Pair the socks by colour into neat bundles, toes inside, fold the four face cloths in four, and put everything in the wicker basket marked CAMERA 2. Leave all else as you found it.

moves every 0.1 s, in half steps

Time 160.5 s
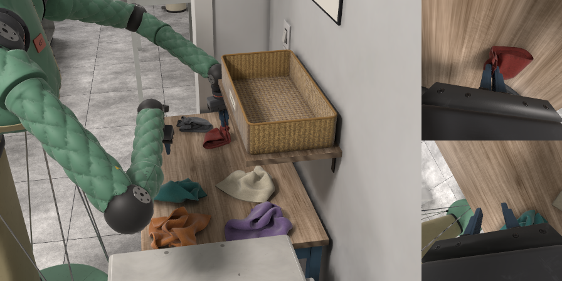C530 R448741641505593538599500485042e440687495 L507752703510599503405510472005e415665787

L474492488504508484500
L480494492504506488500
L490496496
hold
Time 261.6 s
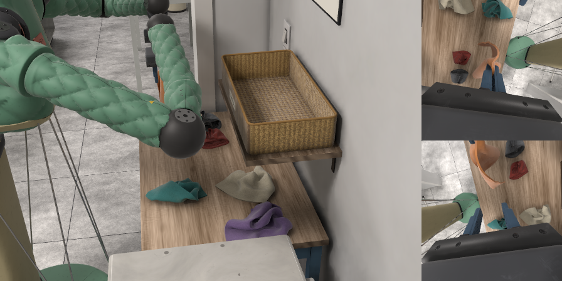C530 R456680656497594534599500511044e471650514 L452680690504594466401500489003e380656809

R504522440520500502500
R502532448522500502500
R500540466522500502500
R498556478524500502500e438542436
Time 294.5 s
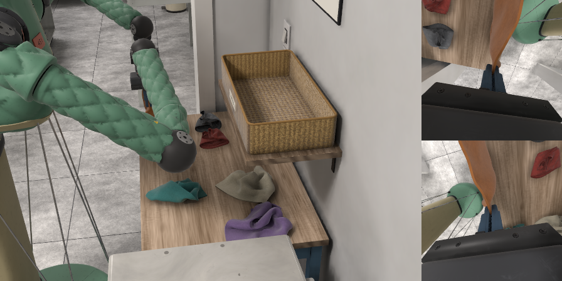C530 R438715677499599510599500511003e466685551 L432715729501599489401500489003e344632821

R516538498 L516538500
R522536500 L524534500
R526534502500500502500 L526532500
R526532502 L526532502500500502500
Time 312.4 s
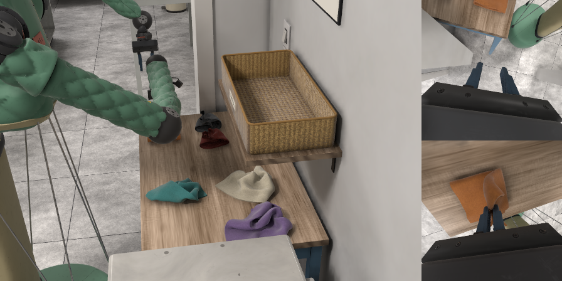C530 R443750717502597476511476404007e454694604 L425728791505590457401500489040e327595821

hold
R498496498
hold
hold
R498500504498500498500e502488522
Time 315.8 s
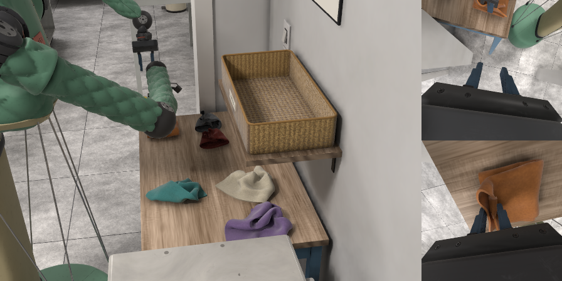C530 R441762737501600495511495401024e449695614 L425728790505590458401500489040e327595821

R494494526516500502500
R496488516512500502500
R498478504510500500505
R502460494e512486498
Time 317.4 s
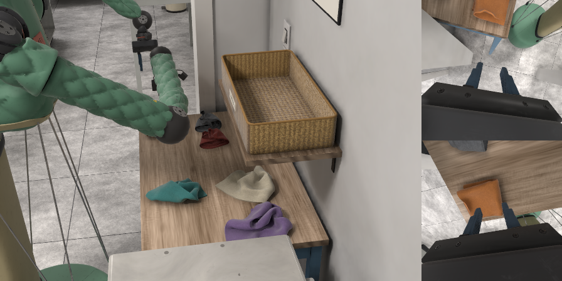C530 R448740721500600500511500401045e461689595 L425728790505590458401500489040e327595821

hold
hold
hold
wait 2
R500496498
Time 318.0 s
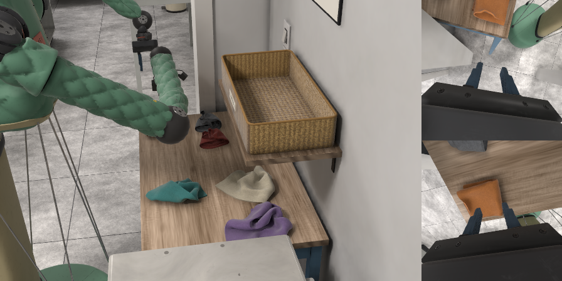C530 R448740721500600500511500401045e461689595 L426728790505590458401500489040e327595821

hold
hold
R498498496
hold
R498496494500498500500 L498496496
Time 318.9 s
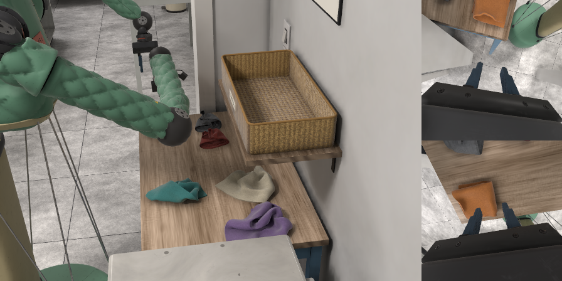C530 R449738714502600501518501402045e463688587 L426728786505591459401500489040e327596821

R508476416502480494500e526476432 L508496440506500500500
R508476418502480494500e522476430 L508496438506500500500
R508476418502480494500e518478428 L508498436506500500500
R506478420502480494500e516478430 L506498436506500502500
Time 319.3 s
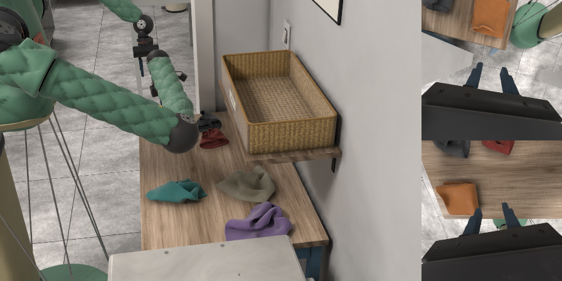C530 R451733697507600504532501405045e468683570 L428728773504593464401500489040e329600822

R506480416502478494500e514474424 L506498436506500502500
R506482416500478494500e510474424 L506496434506500500500
R508484418500480494500e506476426 L506496430506500500500
R508484418502480494500e504474420 L506498428506502500500
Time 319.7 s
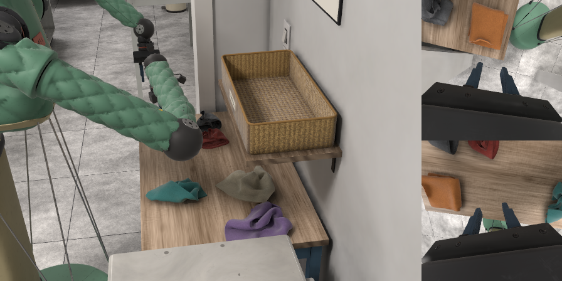C530 R453730679511599506547500412045e470677552 L430728759503595468401500489040e331608822

R508486414504476496500e500470412 L506498426506506500500
R508488412504474496500e496468408 L506498424506512500500
R508488410504474496500e492466404 L506498420506516498500
R510488408504474496500 L508500418506518498500
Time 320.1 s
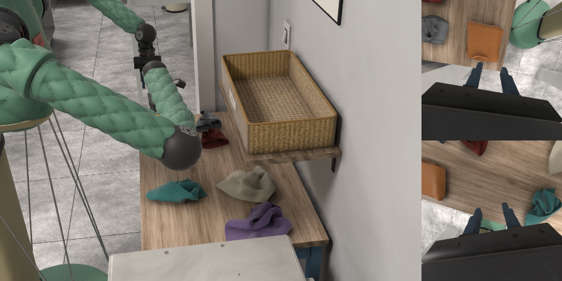C530 R455727661513599511562501422045e470670530 L432728743502596472400501497040e336622822

R510488408504474498500 L508500416508518500500
R510490408504474498500 L506502414508516500500e548602484
R510490410504474496500 L506504414506516498500
R512490406504472496500e464454398 L508504410506518498500
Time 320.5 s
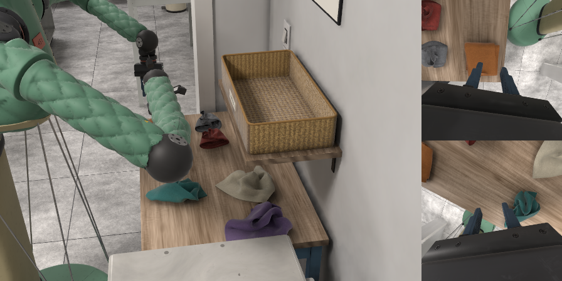C530 R457726642512598517576501435045e463663507 L434729725499597477400501509040e344641820

R510490408504472496500e460454402 L508504408508518500500
R510492412504474496500e456456408 L508504410508516500500
R508494418504474498500 L508504412506516500500
R508494422504472498500 L506504412506516500500
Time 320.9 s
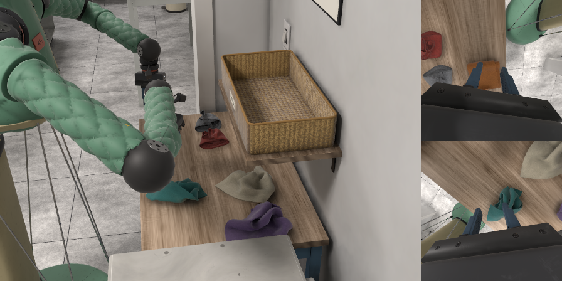C530 R460724623511597522588501452045e454653486 L436730706497598482402501522040e357663812

R506494430504474496500 L506504414508516498500
R506496434504474496500 L506506416506518496500
R506498436504476498500 L508508416502518490500
R506498442504482500500 L506508420496518484500
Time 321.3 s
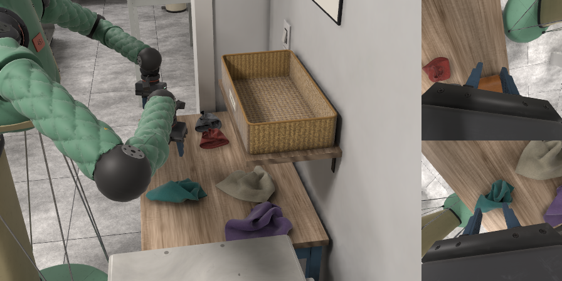C530 R462724609508596527596500470045e443646471 L438732688498599486406503534040e370679801

R504500446504484500500e462470454 L506510420494518480500
R502504448504482500500 L506512422492518478503
R502506448504482498500 L506516422492518478500
R502506452504482498500 L506518424492518478500
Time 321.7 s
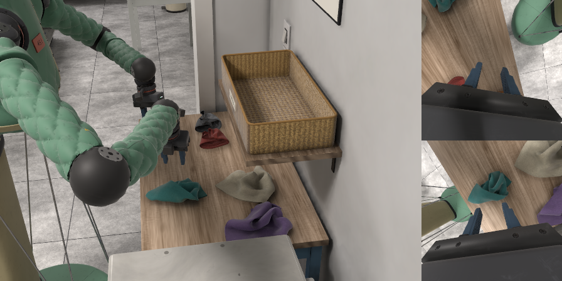C530 R463725597505595531599500483045e433641462 L440735672511598481413519546043e375690793

R502508454504482500500 L508520422492518478500
R502510458504482500500 L508520424492518478500
R500510460504482500500 L506522426492518478500
R498512464504482500500 L506524426492518476500
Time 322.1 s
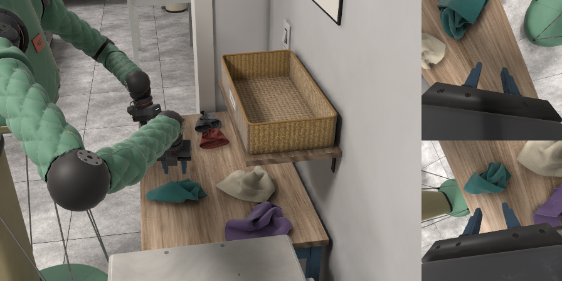C530 R464728588501594534600501497045e425637455 L442740655523594473424534555043e378699784

R498512468504484500500 L506524428492518478500
R498512470504484498500 L506526430494518478500
R498510478504486498500 L504520444494514482500
R498508488502490500500e502494500 L502514460494510488500
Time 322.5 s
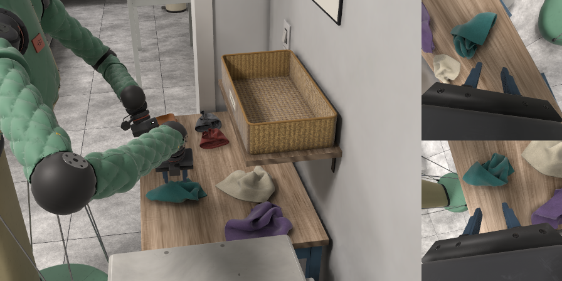C530 R464730581497593537600500508045e420636452 L444745640533588466438547562043e380707776

R498504494 L502506480
R498500500500498500500
L498498502500500498500
hold
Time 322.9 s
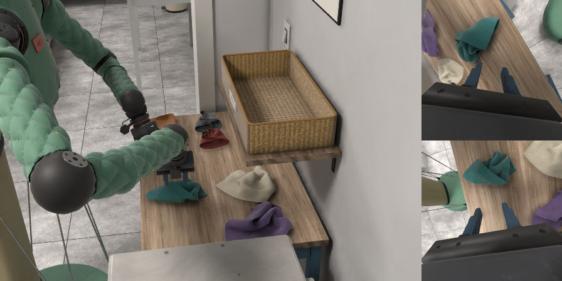C530 R464732580496593537599500511045e420635451 L444747637534587464441550563043e380708774

hold
hold
hold
R498496504 L498498504
R498496506
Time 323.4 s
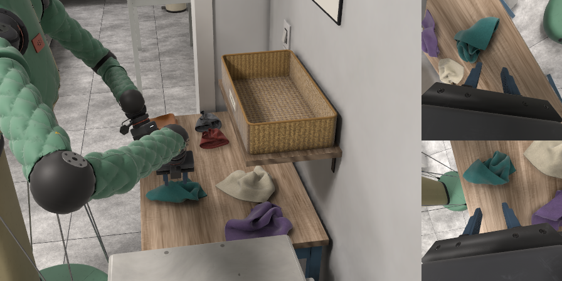C530 R464731580496593537599500511045e420635451 L444747637534587464441550563043e380708774

L496498504
hold
R496498502
hold
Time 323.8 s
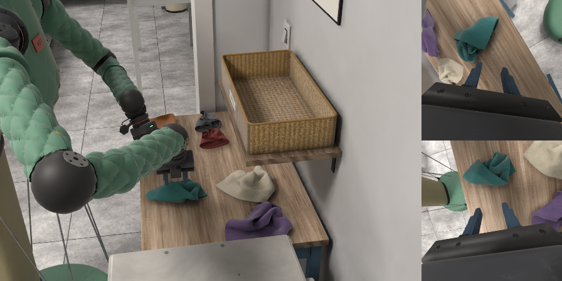C530 R464731581496593537599500511045e420635452 L444747638534587464441550563043e380708775

L500500498498500498500
L502506492494504496500
L502514484490508494500
L506524476488510490500
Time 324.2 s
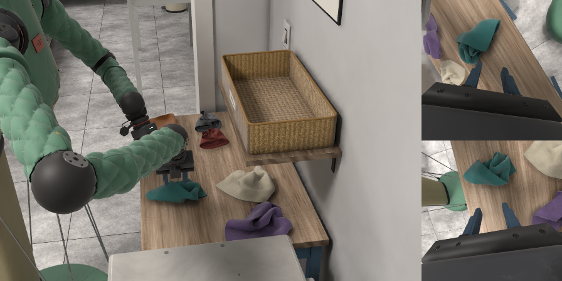C530 R464731581496593537599500511045e420635452 L445748636535584459444554563043e379709775

L508528472484512488500
L508530470482512486500
L508530470482512486500
L508530468482512486500
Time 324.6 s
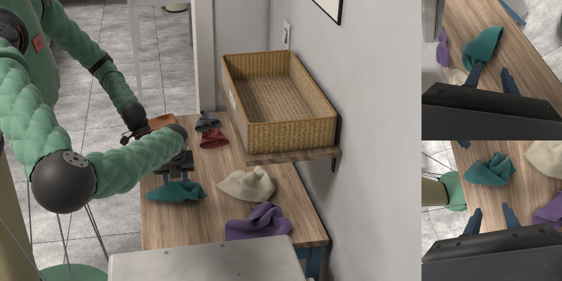C530 R464731581496593537599500511045e420635452 L447755629539575447455566560043e376711774

L506526472484512488500
L504520478488510490500
L502512488492506494500
L500504496
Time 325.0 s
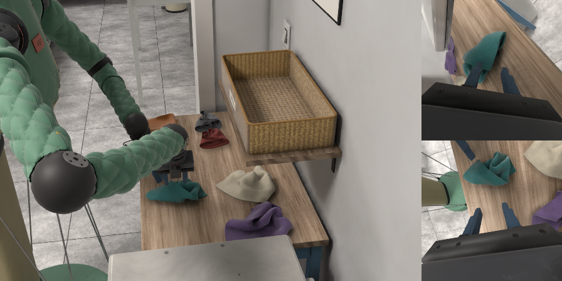C530 R464732581496593537599500511045e420635452 L448760624540567437464574557043e375712773

hold
L498498502
hold
L500500498500500498503
L502500494
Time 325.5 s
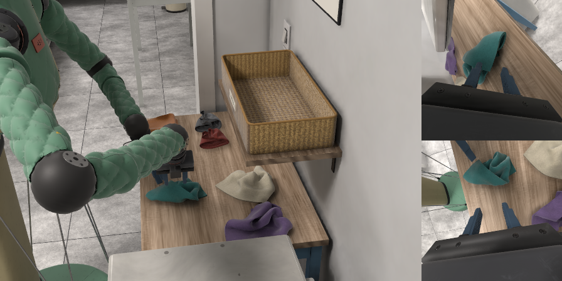C530 R464731581496593537599500511045e420635452 L449761623540567437464574556043e375712772

L506500490500500500506
L510502484
L512502480
L510500480
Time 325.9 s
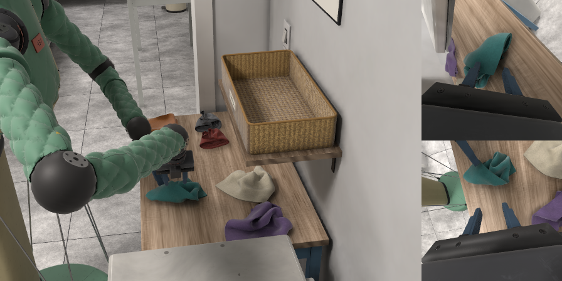C530 R464732581496593537599500511045e420635452 L451761619540567437464574556049e377714769

L510498482500500500503
L510496484
L508494486500500500494
L502492494
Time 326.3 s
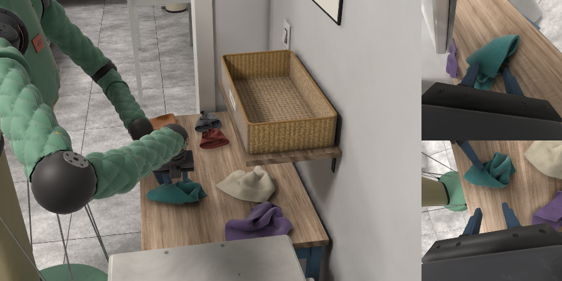C530 R464731581496593537599500511045e420635452 L453761616540567437464574557052e380716766

L498490500500500500481
L496490504
L496490506500500500490
L494494508500500500490
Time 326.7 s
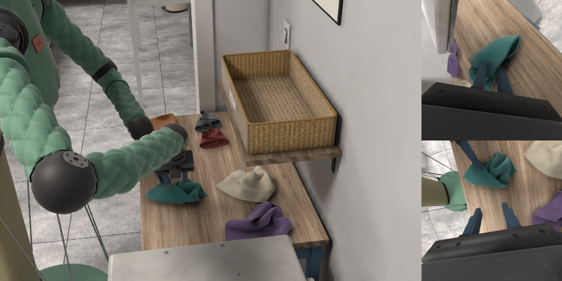C530 R463731581496593537599500511045e420635452 L453759617540567437464574557022e381715766

L494498508500500498490
L494500508500500498490
L494498508500500500490
L494498508498500500494
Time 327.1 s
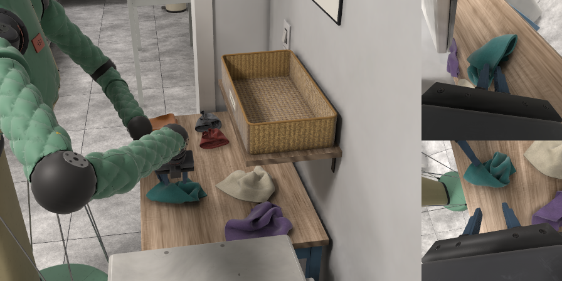C530 R464731581496593537599500511045e420635452 L452760618540567437464574557013e379715767

L494500506
L496500502500500500500
hold
hold
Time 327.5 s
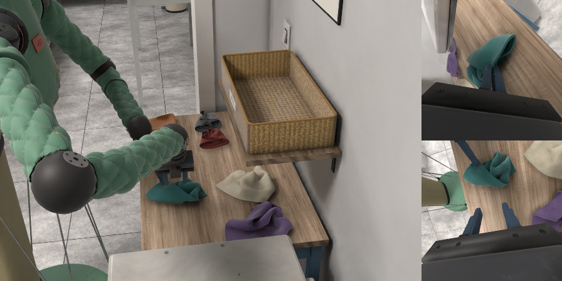C530 R464731581496593537599500511045e420635452 L452760618540567437464574557004e379714768

L498496502500500500495
hold
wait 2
L498496502
L498494502
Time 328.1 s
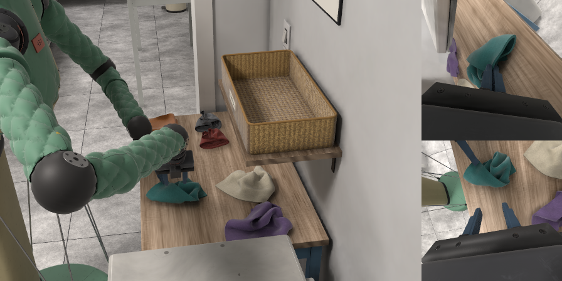C530 R464731581496593537599500511045e420635452 L452760619540567437464574557002e379714768

hold
hold
hold
L498488502502498502500
